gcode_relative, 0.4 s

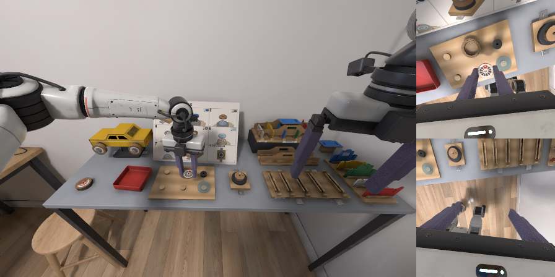R 404 -173 271, 0 0 -100, 0 -100 0, 128. L 485 193 87, 0 -2 -100, 8 -100 1, 40. Base. Camera 155 23 501, 79 22 -57, 27 -96 0

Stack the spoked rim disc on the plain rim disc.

T2 G91 G1 X41.4 Y-98.4 Z-0.4 A0.1 B-2.0 C-38.6 S30.6
